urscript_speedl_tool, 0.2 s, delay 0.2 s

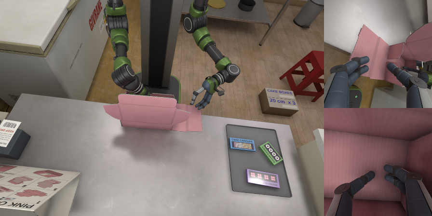R -51 825 475, -4 98 -21, -99 -8 -15, 20, tips 0 -15 143, 12 21 147, -12 22 145. L 234 781 503, -53 62 -58, -71 -70 -10, 40, tips 0 29 146, 12 -28 147, -12 -28 147. Base. Camera 1624, 7 85 52, 100 -8 0

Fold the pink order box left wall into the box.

speedl(in_tool([0.000, 0.000, 0.000, 0.00, 0.00, 0.00]), a=5) # right
rq_move(199) # right
set_thumb([0.000, 0.000, 0.000]) # right
set_index([0.000, 0.007, 0.002]) # right
set_middle([0.000, 0.000, 0.000]) # right
speedl(in_tool([-0.091, -0.143, -0.003, -0.33, 0.17, 0.28]), a=5) # left
rq_move(174) # left
set_thumb([0.000, 0.000, 0.000]) # left
set_index([0.000, 0.000, 0.000]) # left
set_middle([0.000, 0.000, 0.000]) # left
set_base([0.000, 0.000, 0.00])
